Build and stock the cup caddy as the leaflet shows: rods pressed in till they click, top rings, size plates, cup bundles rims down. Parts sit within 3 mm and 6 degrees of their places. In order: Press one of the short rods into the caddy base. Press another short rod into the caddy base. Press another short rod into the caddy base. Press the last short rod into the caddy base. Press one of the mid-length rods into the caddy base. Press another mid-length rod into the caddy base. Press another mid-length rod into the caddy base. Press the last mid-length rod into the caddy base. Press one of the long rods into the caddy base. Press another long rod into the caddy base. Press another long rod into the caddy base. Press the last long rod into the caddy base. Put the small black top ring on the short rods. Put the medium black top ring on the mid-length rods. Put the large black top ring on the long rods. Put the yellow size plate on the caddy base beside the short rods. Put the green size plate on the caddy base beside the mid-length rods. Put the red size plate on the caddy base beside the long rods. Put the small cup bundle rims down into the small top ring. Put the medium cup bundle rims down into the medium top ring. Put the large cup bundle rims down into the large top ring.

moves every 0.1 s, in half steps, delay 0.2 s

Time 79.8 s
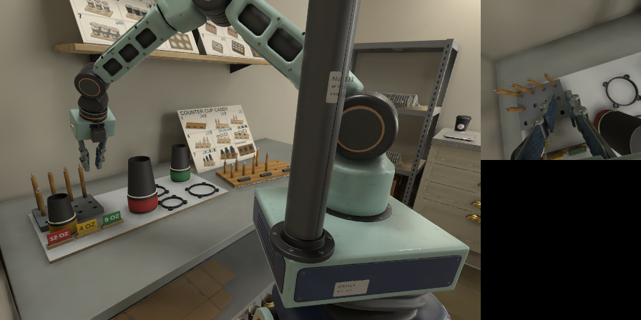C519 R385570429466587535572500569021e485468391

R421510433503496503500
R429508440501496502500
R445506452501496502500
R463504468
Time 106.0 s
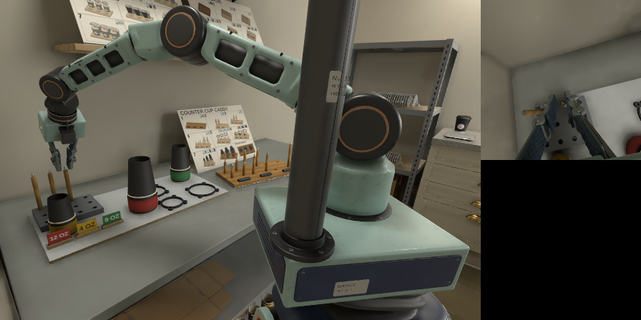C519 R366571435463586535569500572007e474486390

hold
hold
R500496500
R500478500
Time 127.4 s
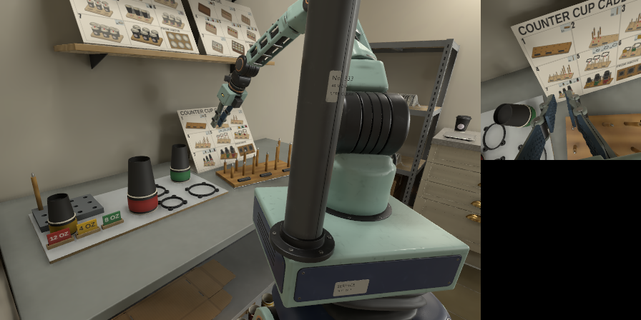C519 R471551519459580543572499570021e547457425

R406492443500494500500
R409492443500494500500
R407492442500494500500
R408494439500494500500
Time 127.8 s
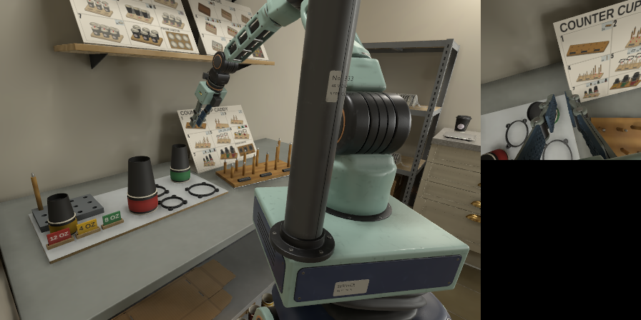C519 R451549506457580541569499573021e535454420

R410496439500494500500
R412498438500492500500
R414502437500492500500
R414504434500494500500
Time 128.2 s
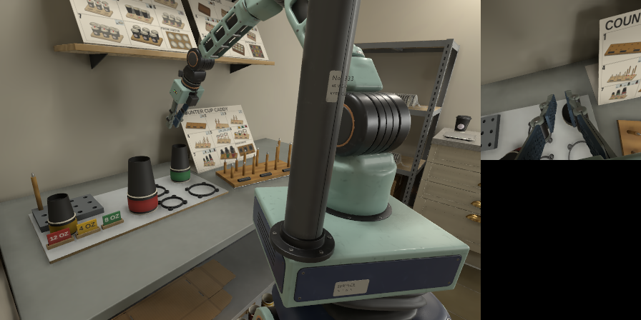C519 R431548493455580539565499576021e523454414

R414506431500494500500
R417510428500494500500e452510477
R420514429500494500500
R421514427500494500500
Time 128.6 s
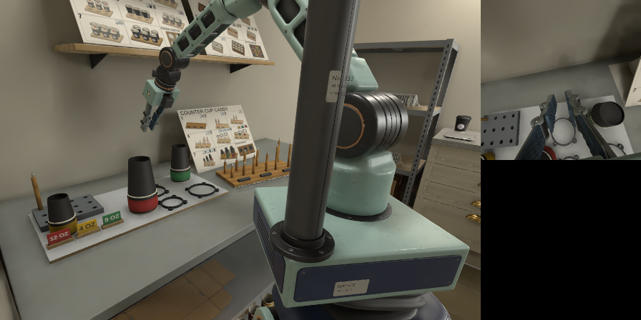C519 R412550478453581537561499579021e511455409

R423518426500494500500
R425520425501494502500
R427520425501494502500
R425522422500494500500
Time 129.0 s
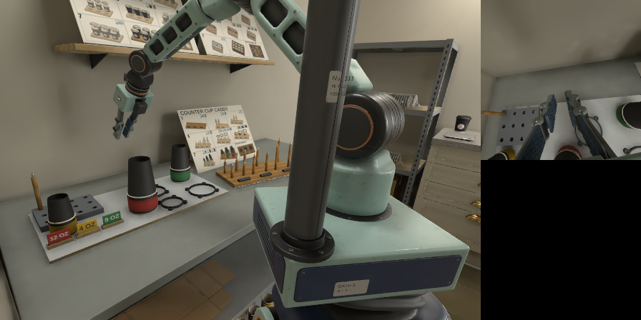C519 R396553461452580535558499582021e500459402

R425522422500494500500
R426524424500494500500
R428522422500494500500
R426522421500494503500
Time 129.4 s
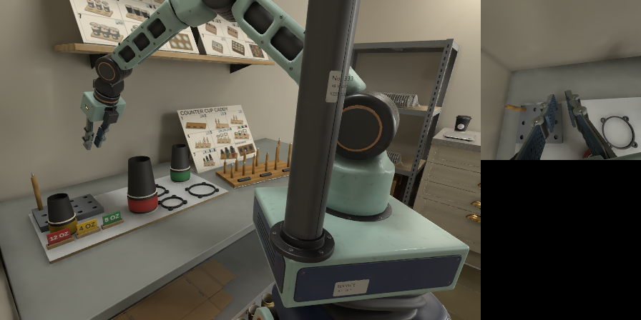C519 R379558444450581532554499584021e489465394

R428522422500494503500
R430522425500494500500
R434520433500494500500
R448514447
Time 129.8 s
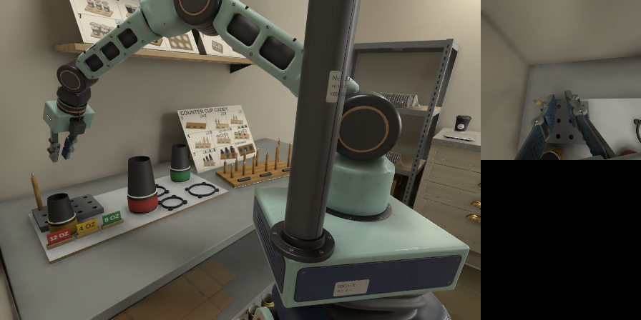C519 R364563427449581530550500587021e479474387

R468508467501498502500
R484502484
R493502495
hold
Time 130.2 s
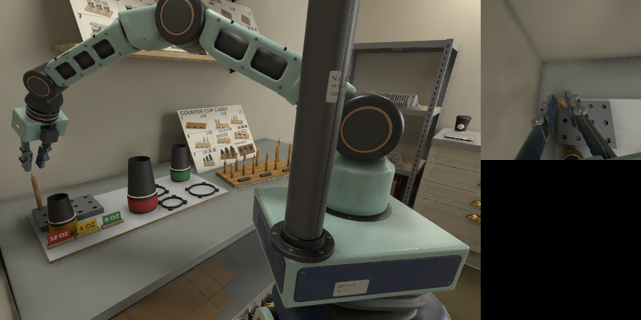C519 R356565419448581529548499587021e474481383

R500500500
R500502500
R495512504
R488524507497500500500
R485528507
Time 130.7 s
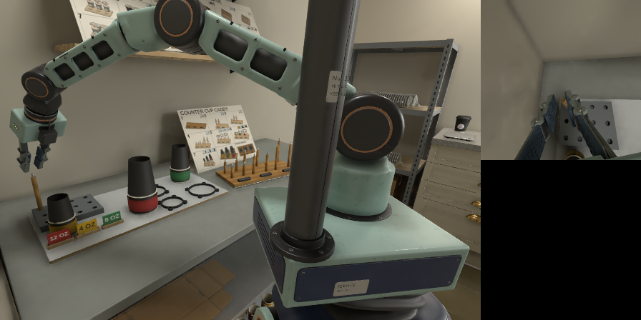C519 R355566419448580529548500588021e473482383

R489522506
R496512501
hold
hold
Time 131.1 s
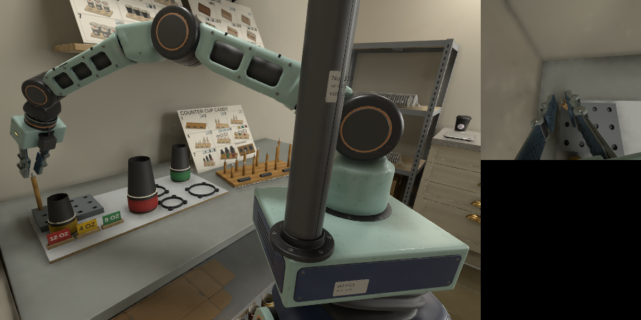C519 R353571420448581528548501587021e471487384

R500500500500500500479
hold
hold
hold
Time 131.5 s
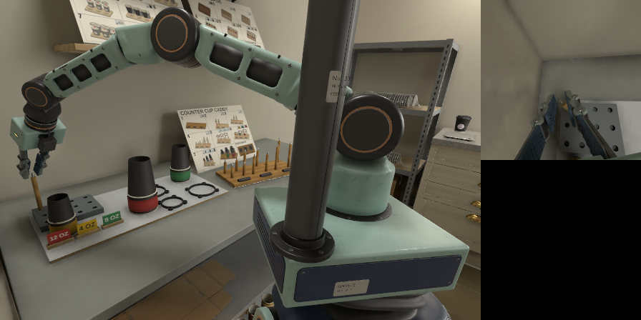C519 R353571420448581528548501588019e471487384

hold
hold
hold
hold
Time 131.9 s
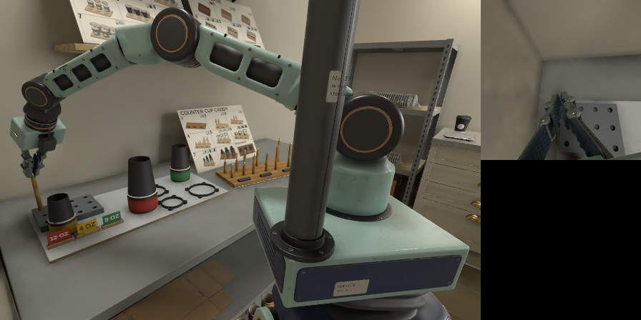C519 R353571420448581528548501588005e471487384

R498480501
R500460503
R510450512
R520454527500502500500
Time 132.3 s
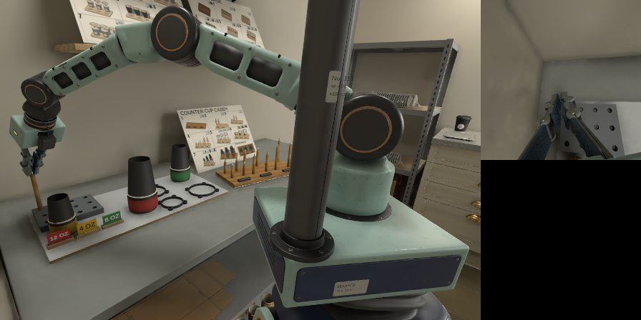C519 R353567420448581528548501587005e472486384

R538466552500504500500
R553474573500506500500
R562480584500506500500
R563484585500506500500
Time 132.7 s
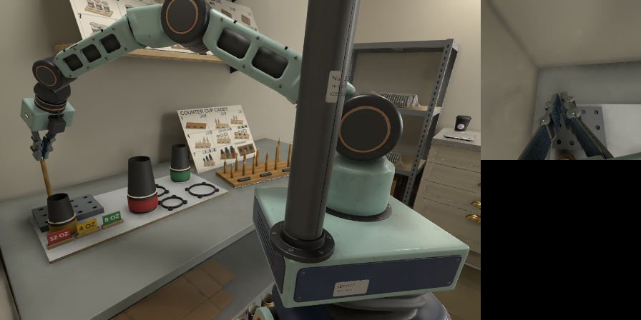C519 R360559431449580530551500586005e478477389

R563488585499506498500
R566488586500508497500
R566490583499508498500
R566490583500506500500
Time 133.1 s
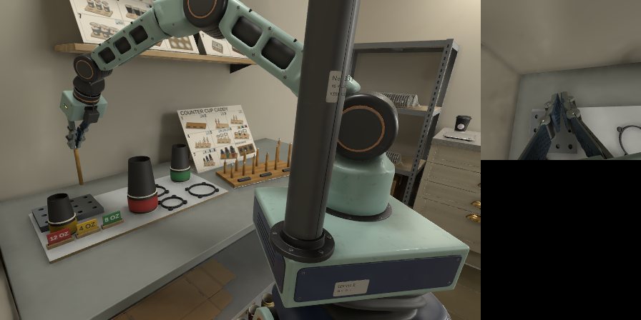C519 R374556450451581532555500584005e486470397

R568492584500506500500
R569492583500506500500
R568494579500506500500
R572496580502508499500
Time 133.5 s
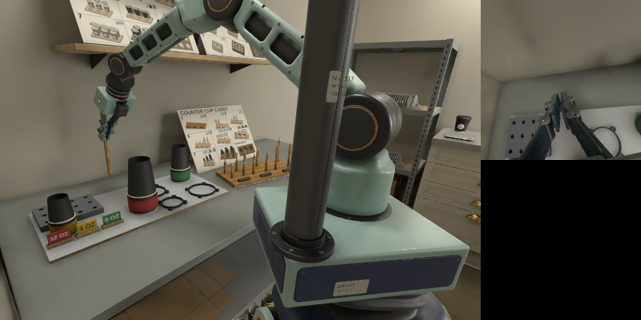C519 R389554468452581534559500581005e495466406

R571494579502508499500
R572496578499506498500
R574498576499506498500
R577500574500506500500
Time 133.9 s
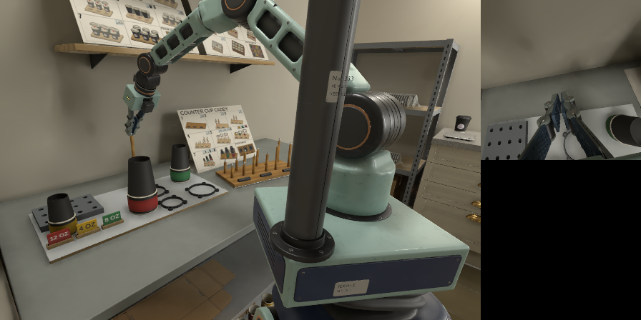C519 R405553485454581537563500578005e504465413

R579500570500506500500e551500536
R582500570500508500500
R583504569500508500500
R585506565500506500500
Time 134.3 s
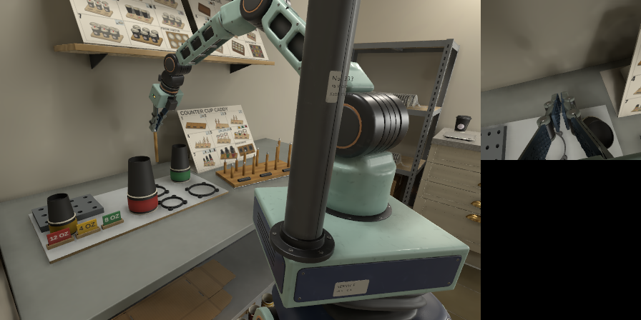C519 R422553501456581539567500574005e515465421

R588506562500506500500
R588506559500506500500
R590508555500506500500
R593510553500508500500
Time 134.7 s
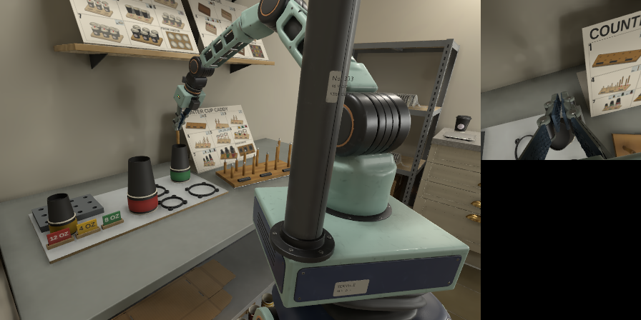C519 R441554515458581541570500571005e525465426

R595512551500508500500
R594512547500506500500
R595514543500506500500
R599514540500506500500
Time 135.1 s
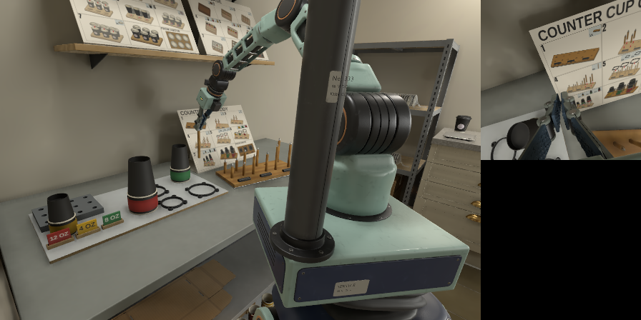C519 R461557527460581543574500568005e537466431

R600514539500508500500
R599514537500508500500
R599514532502506499500
R601514531502506499500
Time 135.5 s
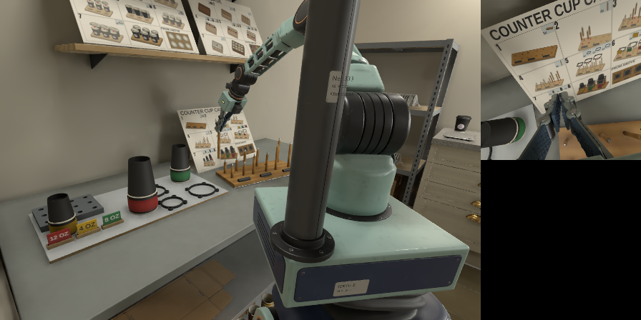C519 R483560535463581545577500564005e549468434

R604514528500506500500
R603514524500506500500
R603510521500508500500
R603510518500508500500
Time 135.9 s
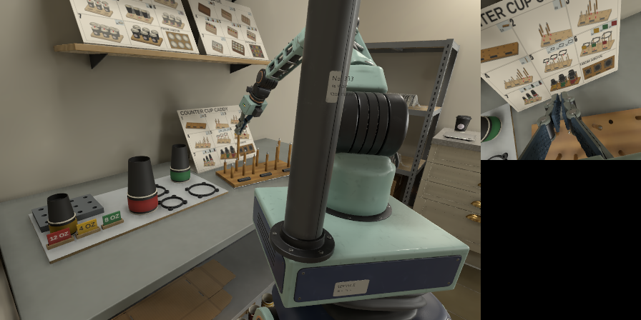C519 R505563542465581547580499560005e561470435

R601510515500506500500
R593508511500506500500
R573504507
R547502503499502498500e530508496
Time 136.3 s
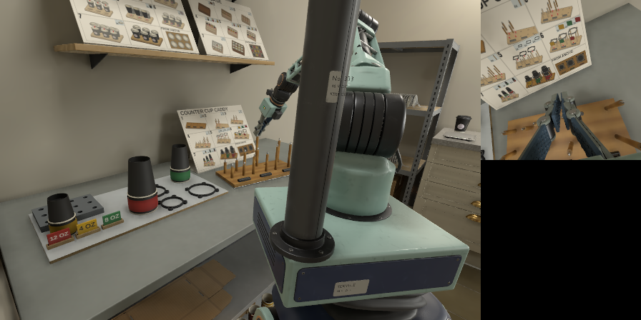C519 R527565545467581549583499556005e572473434

R523502502
R506502501500502500500
hold
hold
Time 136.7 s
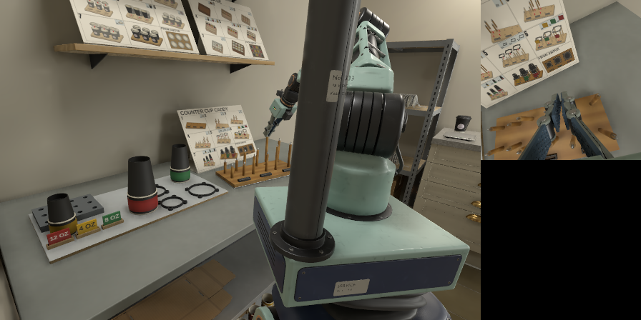C519 R533565546468581549584499555005e577474433

R500512500
R498524501501500502500
R498528501
R500526500
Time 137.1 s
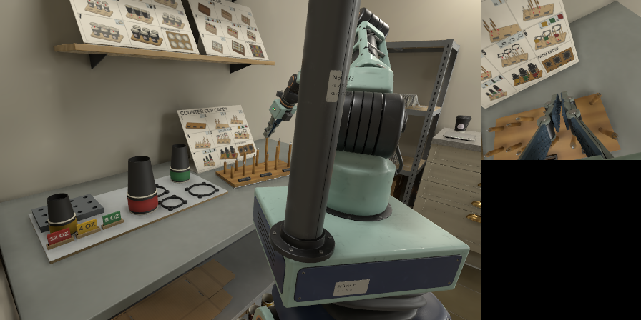C519 R533568546468581550584499555005e577475434

R500528500
R500528500
R500526497
hold
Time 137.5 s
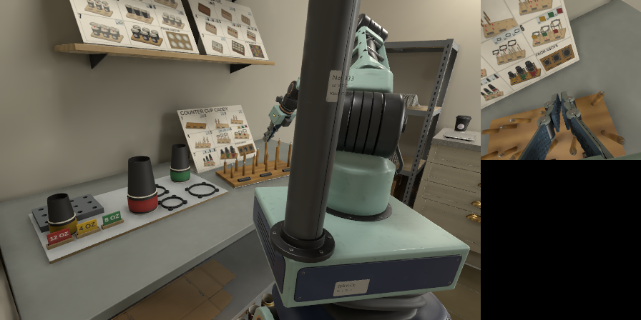C519 R533572546468580551584499555005e577477435

R500510497
R500496497
R499492498
hold
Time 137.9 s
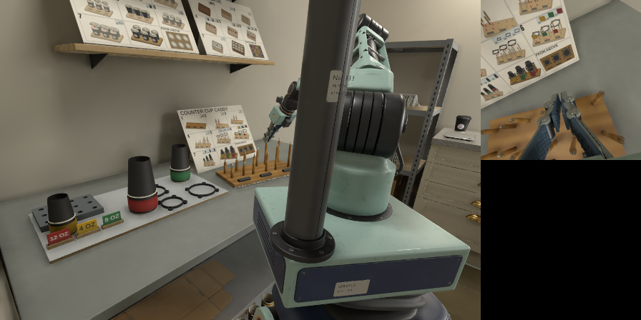C519 R533572546468580550584499555005e577477435

hold
R502492499501500502515
hold
R500494497
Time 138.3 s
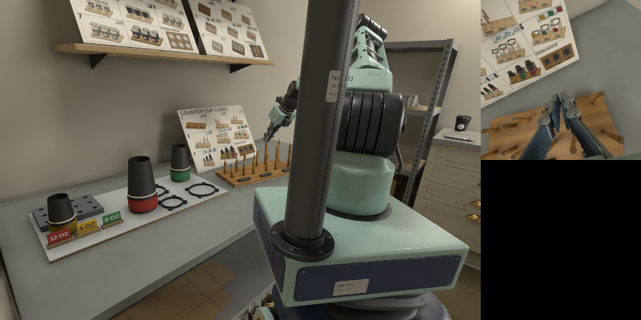C519 R533572546468580550584500555006e577477435

hold
R500502500
hold
R501498492499496498500
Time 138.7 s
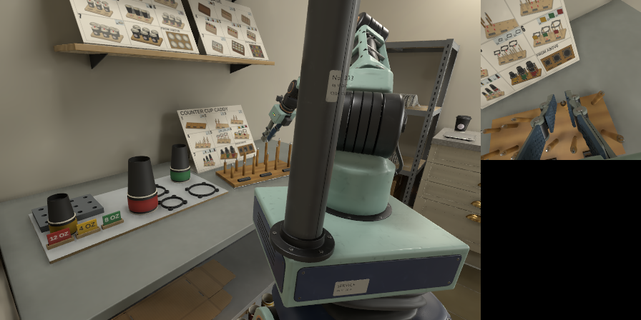C519 R533571546468580550584500555021e577476435

R504494476500490497500
R497492456501480494500
R480496436499472493500
R461500428498468491500
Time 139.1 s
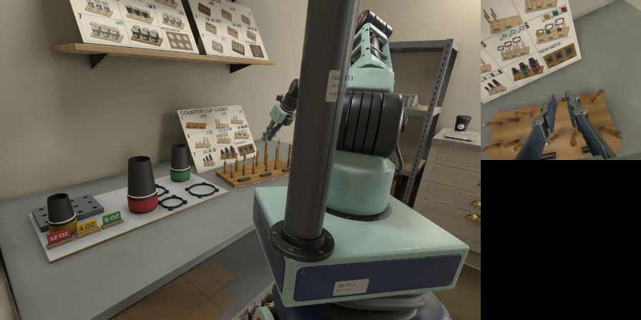C519 R533570540466581548579498561021e580474432

R448508429498464491500
R441512432498464491540
R436518436498464491540
R432518437498464491540
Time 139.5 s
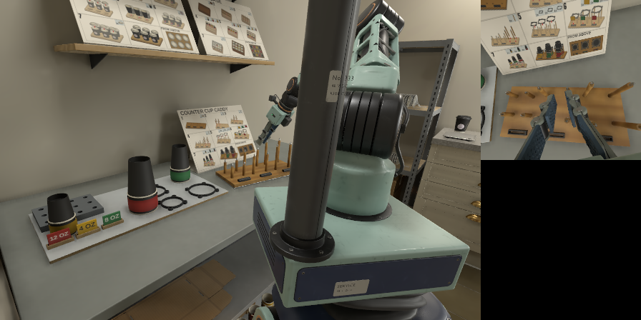C519 R523571525461584538561493579022e582470429

R433518438498464491540
R432516437499462490540
R435518437499464490535
R435518437498464491500
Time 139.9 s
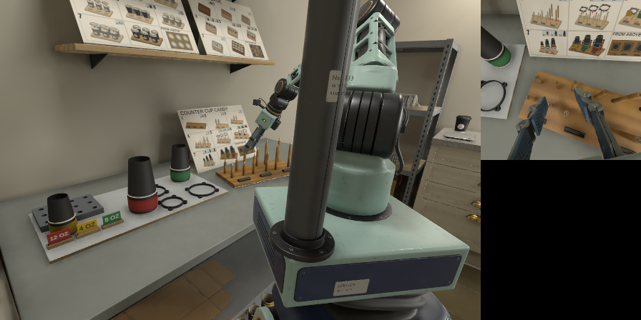C519 R509575511458587526537490593071e579469429

R436518439498464491500
R436518439498464491500
R436518436499464490500
R439516436499464490500
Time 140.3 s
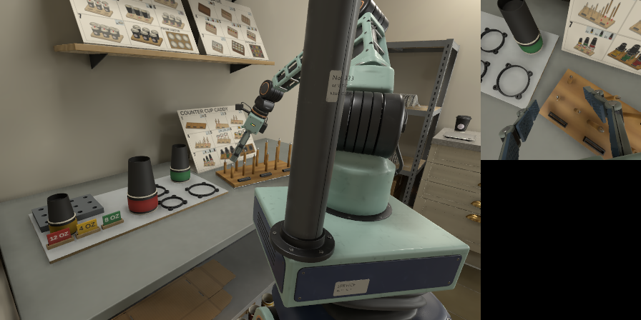C519 R494579498459590514509489599091e572469432

R439516436498464491500
R436518436498464491500
R436518436499464490500
R436518436499464490500
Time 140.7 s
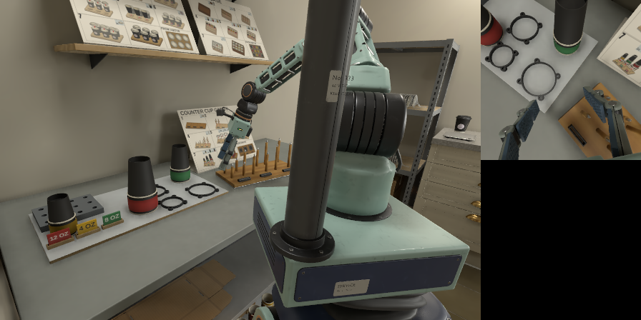C519 R481583484463593503482489598091e564470434

R438518437498466491500
R437518440498466491500
R437516440499464490500e446522514
R436518439499464490500e442526512
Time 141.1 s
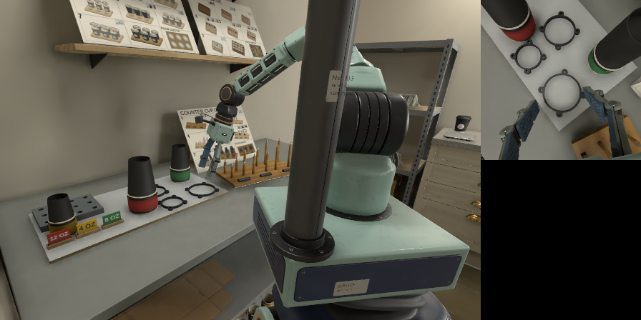C519 R467587470471595494456492589091e551473437

R439518439499466493500e435524507
R440516441499466493500e434522503
R441516442499466493500
R450514453499472493500
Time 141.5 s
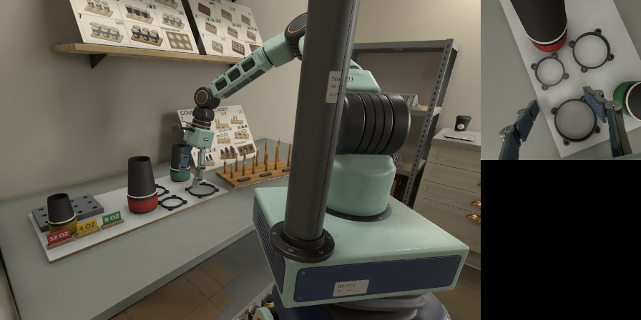C519 R454591456480597487433497574091e538478438

R465510467501482494500
R479506481500490497500
R494502492
hold
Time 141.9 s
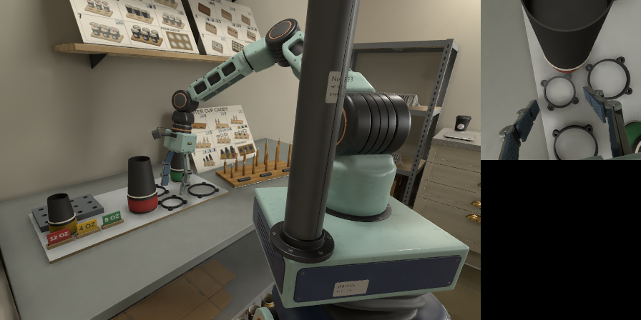C519 R445593448487598484422500563091e528482438

hold
hold
R500516497500498500500
R501530494
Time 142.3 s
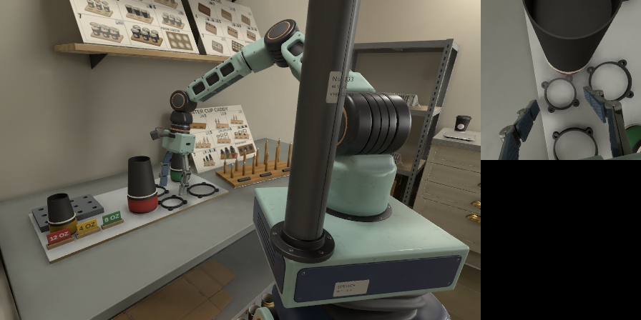C519 R445593448487598484422500563091e528482438

R498534494
R498530494501500502500
R495526494
R498524494
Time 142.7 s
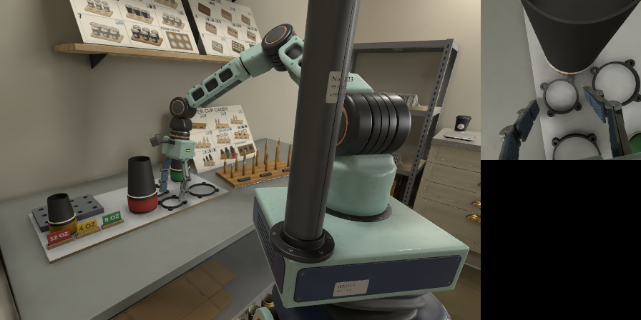C519 R445600447487598484421500562091e526485439

hold
R500504500
hold
R500500500500500500472
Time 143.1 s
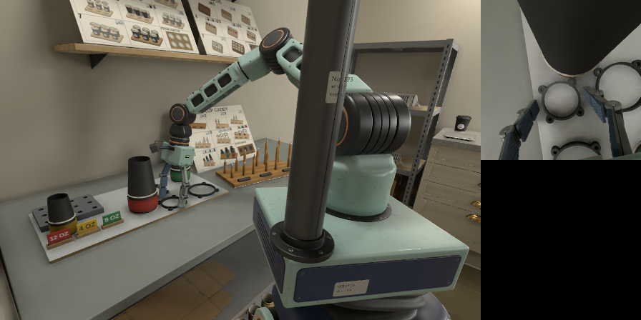C519 R445603446487598484422499562091e525486439

hold
hold
hold
hold
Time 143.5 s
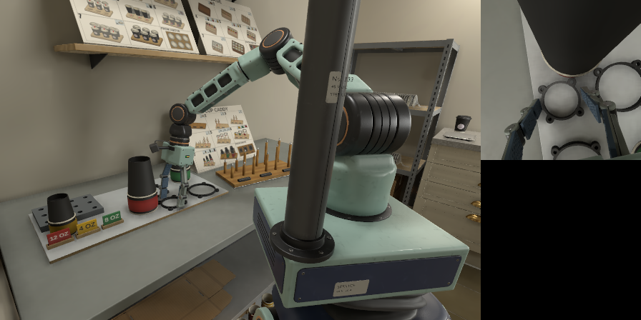C519 R445603446487598484422499562076e525486439

hold
R500490500
R500474500
R508464509
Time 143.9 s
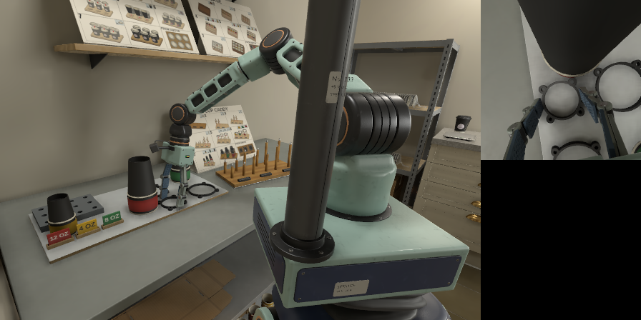C519 R445602446487598484422499562075e526486439

R522462526500504500500
R537464547499508498500
R550470563499510498500
R557476572500510500500
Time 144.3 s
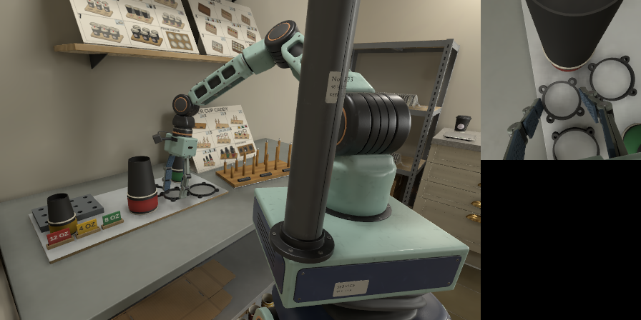C519 R449594452486598485423499564075e531481438

R561478577500512500500
R561478577500512500500e549502509
R560476575500510500500e546504508
R561476574502510499500e539504506
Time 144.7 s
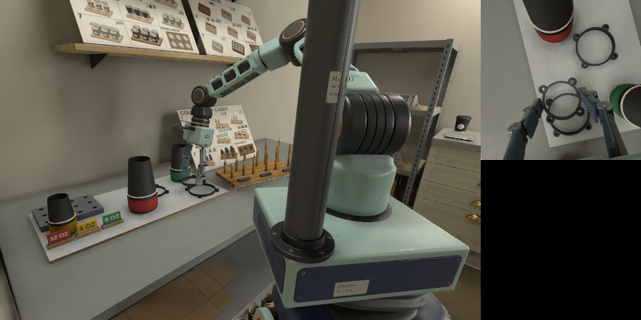C519 R462589468485598486429499571075e541481440

R559476574502510499500e532506504
R560478575500510500500
R561482577500512500500
R561486577502512499500
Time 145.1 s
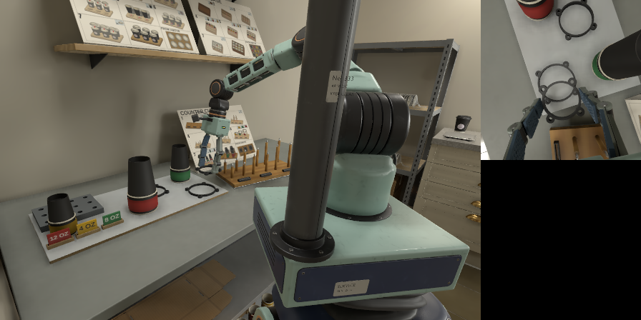C519 R475583484484598487435499576075e549482442

R561490577502510499500
R560496575502510499500
R557502572500510500500
R547504560502508499500
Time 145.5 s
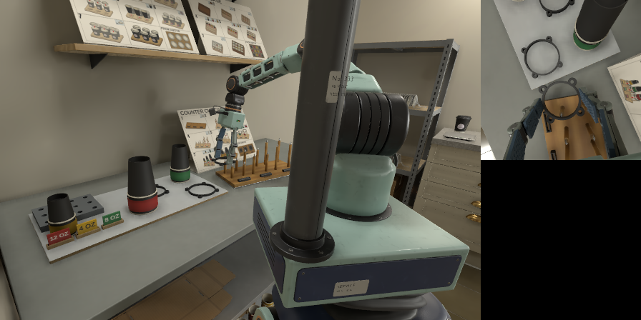C519 R488581501483598488441500581075e553487444

R533504540502506499500
R518502522502504499500
R508500509
hold
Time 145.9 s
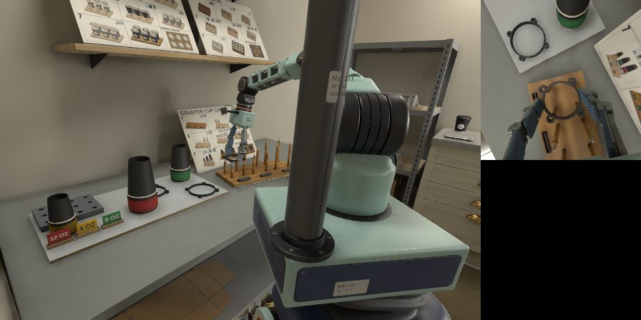C519 R496582511483598489445500584075e553492445

hold
hold
R498510501500500503500
R497518500
